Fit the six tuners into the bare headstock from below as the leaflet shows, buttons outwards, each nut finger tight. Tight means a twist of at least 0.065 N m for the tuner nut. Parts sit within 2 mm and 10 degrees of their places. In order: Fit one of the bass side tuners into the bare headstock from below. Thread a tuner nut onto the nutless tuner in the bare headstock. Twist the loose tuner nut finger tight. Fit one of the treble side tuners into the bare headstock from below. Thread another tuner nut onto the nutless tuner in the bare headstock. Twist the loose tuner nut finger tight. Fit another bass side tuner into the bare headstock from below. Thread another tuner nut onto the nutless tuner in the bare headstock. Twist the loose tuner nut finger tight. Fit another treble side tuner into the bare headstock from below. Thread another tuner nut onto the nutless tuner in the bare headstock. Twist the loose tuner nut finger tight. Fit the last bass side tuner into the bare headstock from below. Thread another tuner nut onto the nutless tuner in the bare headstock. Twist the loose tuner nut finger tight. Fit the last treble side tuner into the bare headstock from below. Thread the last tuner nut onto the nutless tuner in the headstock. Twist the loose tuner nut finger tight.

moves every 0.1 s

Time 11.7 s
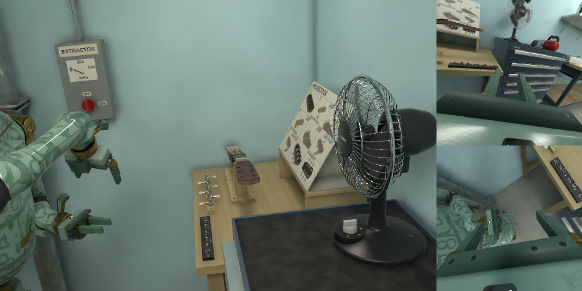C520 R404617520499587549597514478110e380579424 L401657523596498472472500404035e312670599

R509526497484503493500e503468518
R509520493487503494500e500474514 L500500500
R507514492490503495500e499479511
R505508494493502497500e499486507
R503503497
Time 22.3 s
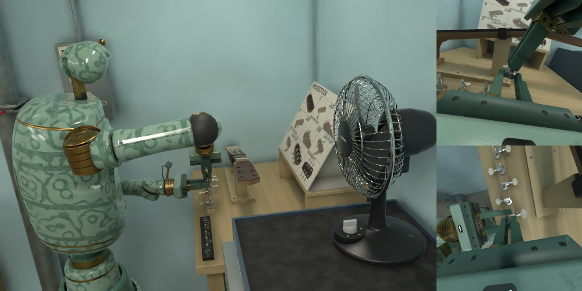C520 R476658602498594534600500506008e480585514 L476665602600500505505500400023e362668640

hold
R499499500500499500500
hold
hold
R500499500500500500514
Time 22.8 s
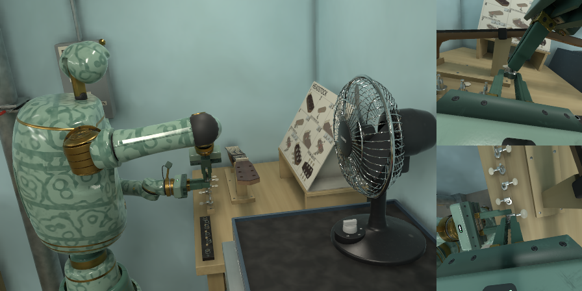C520 R476658602498594534600500507008e480585514 L476665602600500505505500400023e362668641

hold
hold
hold
R499500498
R499498492
R499496484499500500500
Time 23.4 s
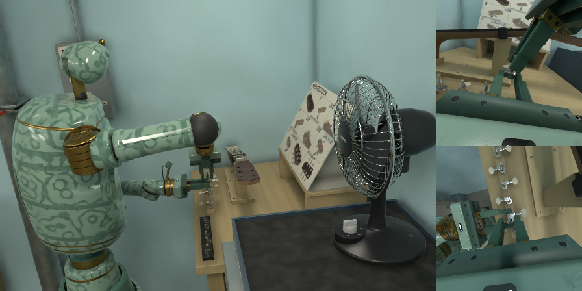C520 R476657601498594533600500507022e480584513 L476665603600500505505500400023e362668641

R497497469495500500500
R494502456490500500500
R492510448483500500500
R491518447478500499500
R492527455480500499500
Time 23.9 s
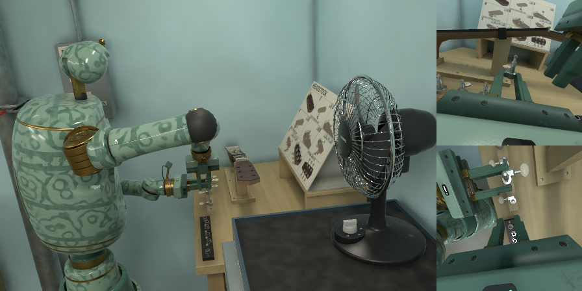C520 R474661579499599513600500507022e479579505 L476665602600500505505500400023e362668641

R494532464486500500500
R496529476492500500500
R499520488497500500500
R499511496
hold
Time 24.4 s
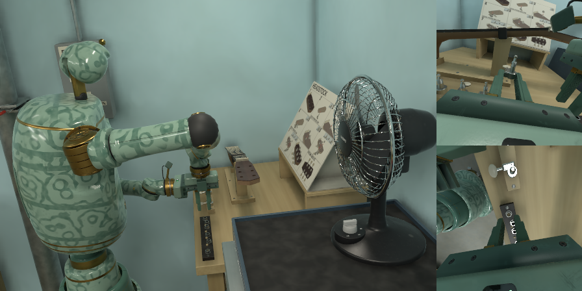C520 R472673568500600500600500507022e480583505 L476665602600500505505500400023e362668641

hold
hold
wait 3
R500501500500496500500
R499503500500491500500
R499507499500484500500
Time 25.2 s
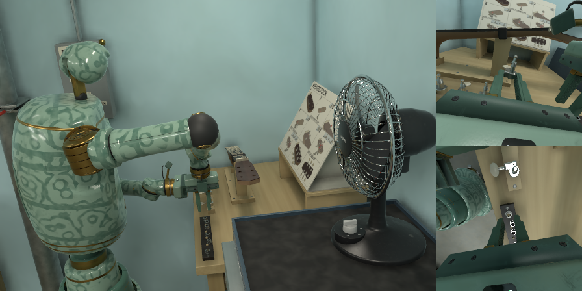C520 R472674568500600500599500513022e480583506 L476665602600500505505500400023e362668641

R499511499500478500500
R499512500500475500500
R499511500500477500500
R499512499500486500500e501503504
R499512500501494500500e501505503
